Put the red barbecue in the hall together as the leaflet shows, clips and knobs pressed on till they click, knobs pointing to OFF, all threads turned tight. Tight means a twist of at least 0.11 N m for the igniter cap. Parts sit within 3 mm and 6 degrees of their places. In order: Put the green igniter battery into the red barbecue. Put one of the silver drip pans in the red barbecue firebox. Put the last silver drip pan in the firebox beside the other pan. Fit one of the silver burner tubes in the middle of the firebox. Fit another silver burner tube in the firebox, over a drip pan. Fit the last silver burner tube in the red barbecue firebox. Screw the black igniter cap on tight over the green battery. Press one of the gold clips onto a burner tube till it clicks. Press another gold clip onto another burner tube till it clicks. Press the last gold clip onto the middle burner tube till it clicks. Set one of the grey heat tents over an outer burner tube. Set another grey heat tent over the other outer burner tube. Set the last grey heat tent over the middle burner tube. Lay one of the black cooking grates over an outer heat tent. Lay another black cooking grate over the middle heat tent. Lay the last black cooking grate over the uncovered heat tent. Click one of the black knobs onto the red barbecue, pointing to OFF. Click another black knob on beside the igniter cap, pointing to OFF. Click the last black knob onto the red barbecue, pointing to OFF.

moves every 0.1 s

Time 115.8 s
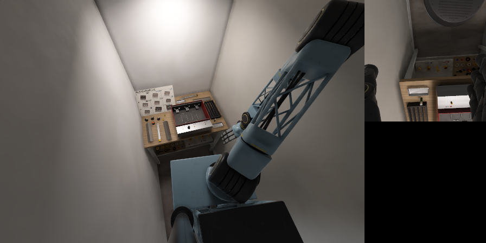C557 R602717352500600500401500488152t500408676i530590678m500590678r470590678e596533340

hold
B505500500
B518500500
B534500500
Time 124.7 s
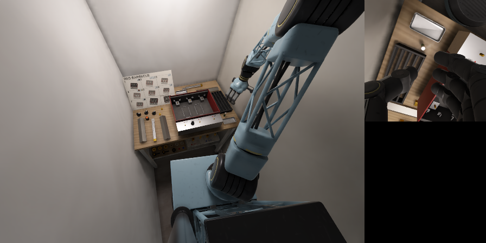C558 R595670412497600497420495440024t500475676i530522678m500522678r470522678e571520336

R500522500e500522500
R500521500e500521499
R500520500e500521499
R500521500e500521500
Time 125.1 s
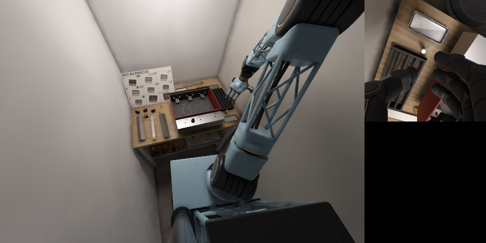C557 R595670412497600497420495440024t500475676i530522678m500522678r470522678e571520336

R500522500e500521500
R500521500e500521500
R500521500e499521499
R500522500e500522500
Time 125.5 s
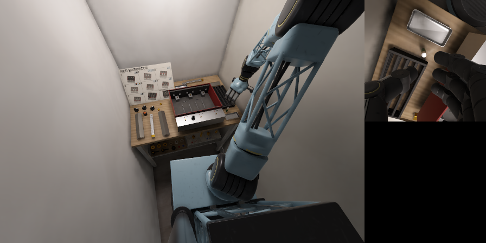C557 R595670412497600497420495440024t500475676i530522678m500522678r470522678e571520336

R500522500e500522500
R500520500e500521499
R500517500e499519497
R500513499e498516496
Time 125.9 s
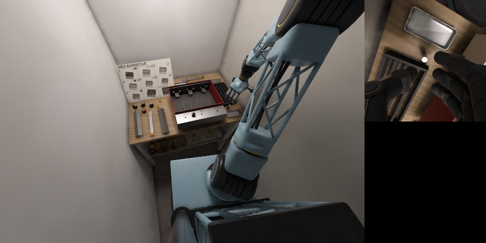C558 R595669412497600497420495440024t500475676i530522678m500522678r470522678e571520336

R500509500e499511498
R500506500e500507499
Re500503501
hold
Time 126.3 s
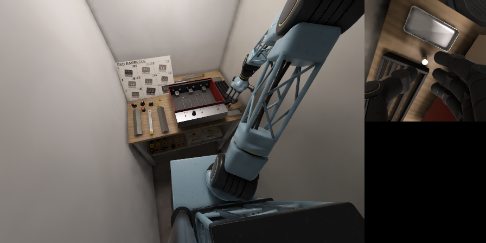C558 R595668412497600497420495440024t500475676i530522678m500522678r470522678e571519335

hold
hold
R499508500501500501500t500501500
R499515500501499501500t500504499i500498500m500498500r500498500
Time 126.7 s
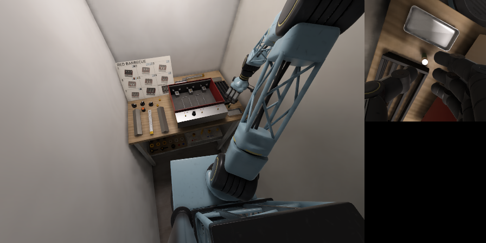C557 R595669412496600497420495440024t500475676i530522678m500522678r470522678e571520336

R499521499t500501500i500499500m500499500r500499500
R499523500
R498523499
R499520500
